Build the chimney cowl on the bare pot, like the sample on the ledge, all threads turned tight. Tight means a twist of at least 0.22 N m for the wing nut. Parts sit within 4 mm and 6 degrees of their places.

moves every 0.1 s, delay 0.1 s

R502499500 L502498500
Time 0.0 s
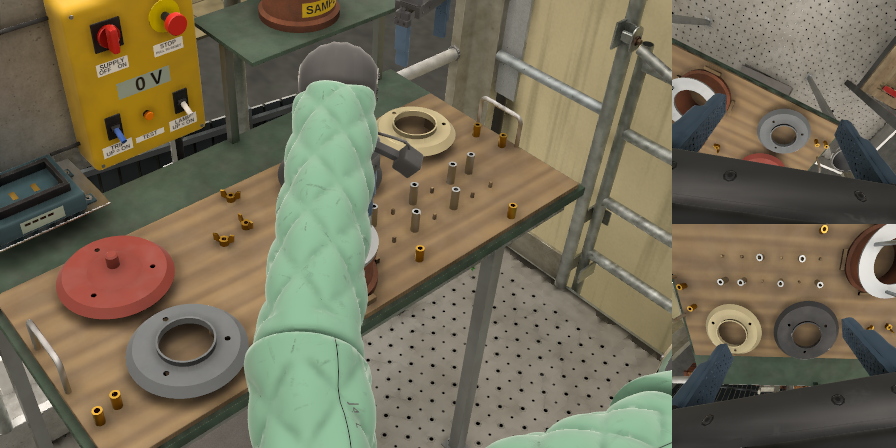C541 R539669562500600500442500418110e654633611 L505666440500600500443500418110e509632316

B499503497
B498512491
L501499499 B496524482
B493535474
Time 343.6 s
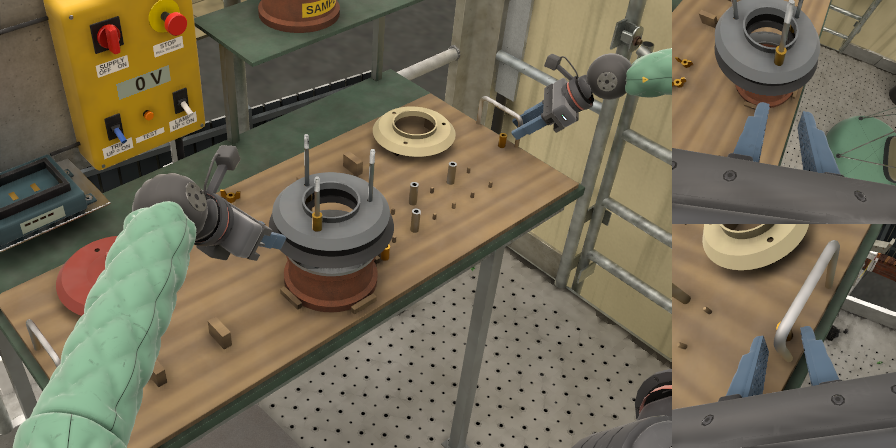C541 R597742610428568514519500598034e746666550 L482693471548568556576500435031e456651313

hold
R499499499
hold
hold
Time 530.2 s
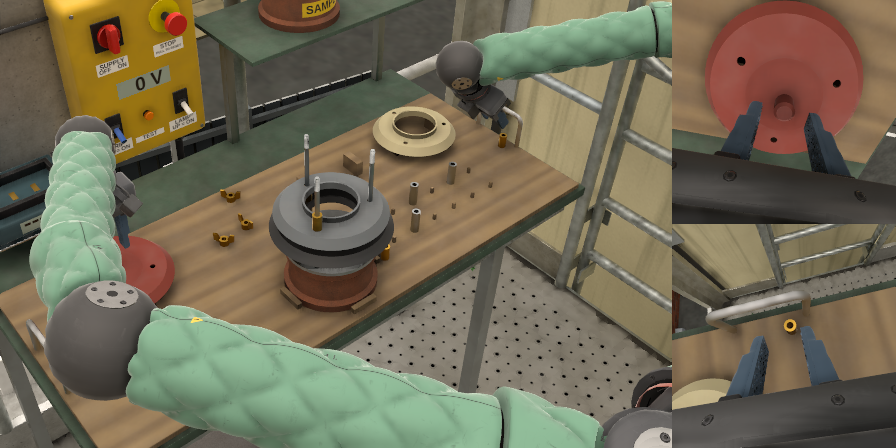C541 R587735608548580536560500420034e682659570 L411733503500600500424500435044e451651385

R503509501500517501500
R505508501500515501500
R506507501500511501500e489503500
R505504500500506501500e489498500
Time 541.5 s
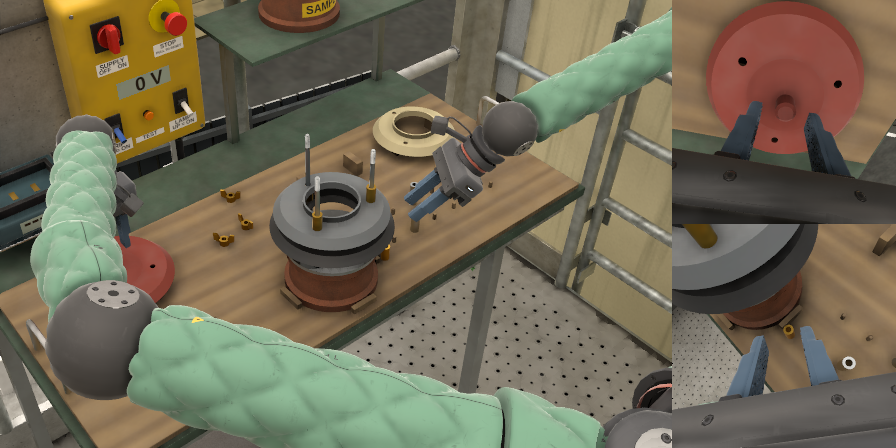C541 R537726525432572490485500599034e688646567 L411733504500600500424500435044e451652385

R498518507499482503500e495517504
R497518505499482502500e497538507
R495520503499481502500e495549508
R493520499499481502500e490550507
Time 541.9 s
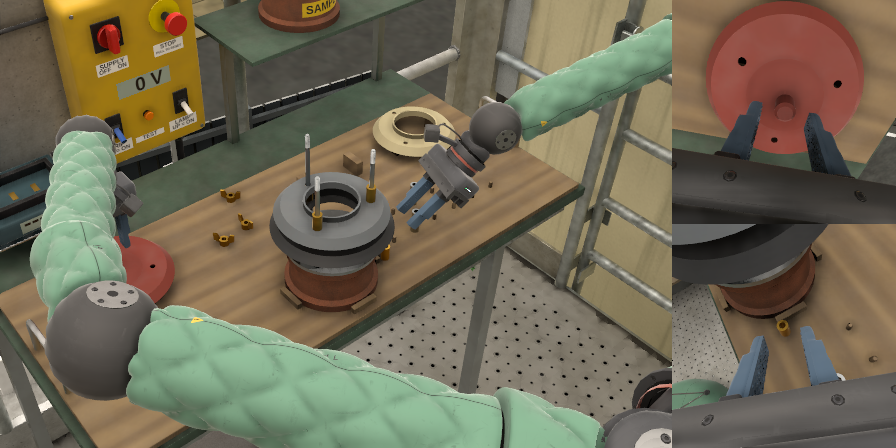C541 R536733528434570473463500593034e689652569 L411733503500600500424500435044e451652385

R492517495500484502500e487548505
R492514492500487502500e484541503
R495508493500493501500e488527502
Re492512500
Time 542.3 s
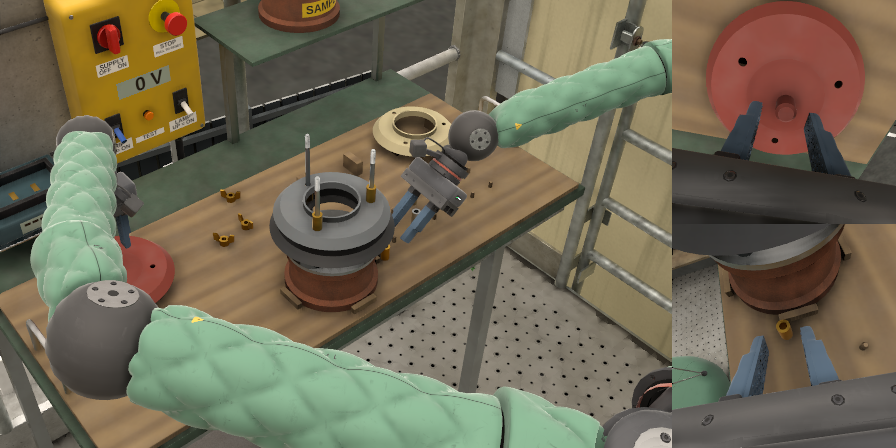C541 R532742526441568456441500580034e685670570 L411734504500600500424500435044e451652385

hold
R501499500500500500500
hold
R500500499
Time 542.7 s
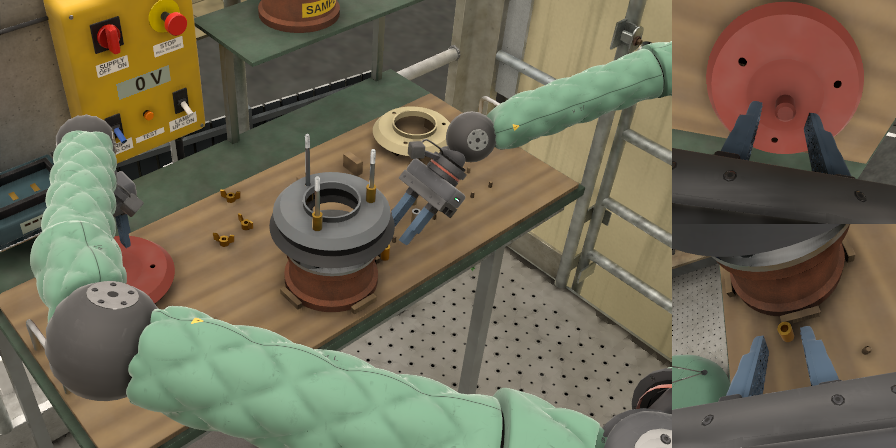C541 R531742526441568456440500580034e684671571 L411733503500600500424500435044e451652385

R495506495
R489512491
R487514490500499500500
R490511492
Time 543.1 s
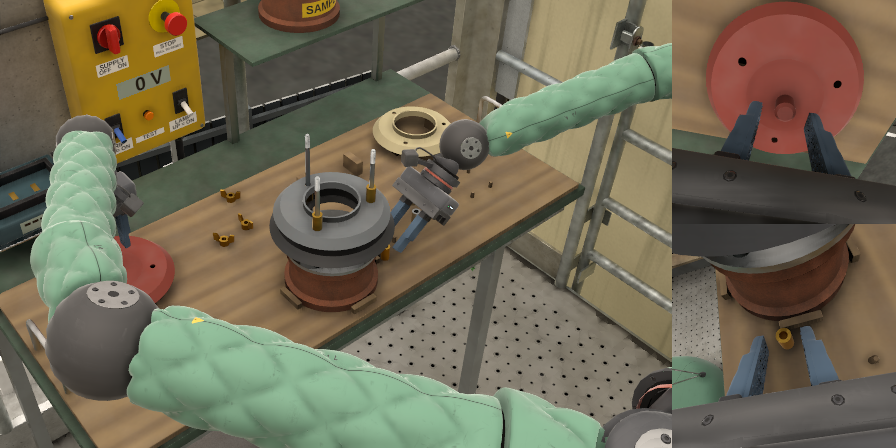C541 R529745524441568456440500580034e681673571 L411733503500600500424500435044e451652385

R495506495
hold
hold
R501498500500500500466
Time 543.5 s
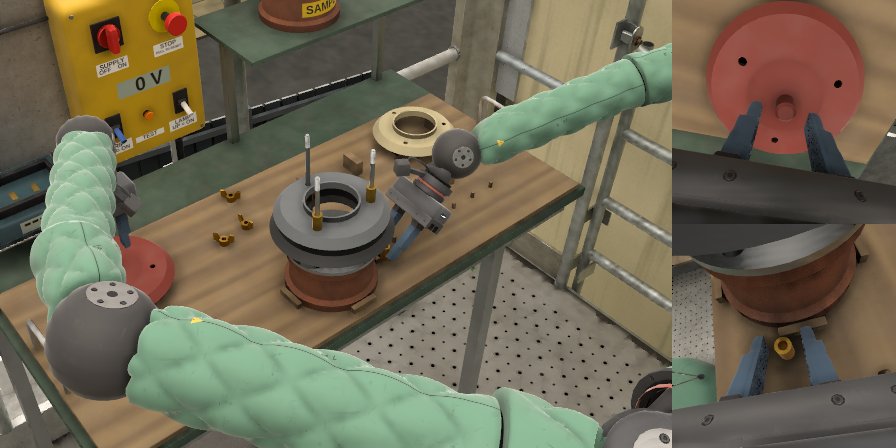C541 R526749522442568456439500580034e677674571 L411733504500600500424500435044e451652385

hold
hold
hold
hold
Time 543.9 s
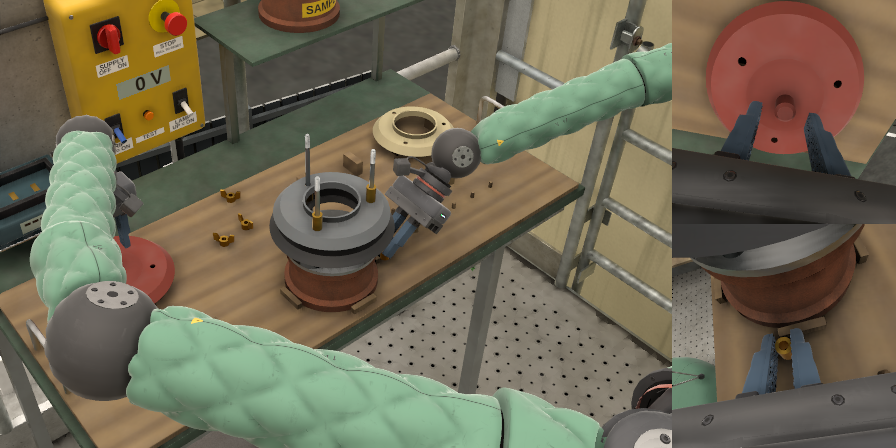C541 R526748522442568455439500580015e677674571 L411734503500600500424500435044e451652385

hold
R509490505
R516480511e515496500
R521468515500494500500
R521460515500488500500
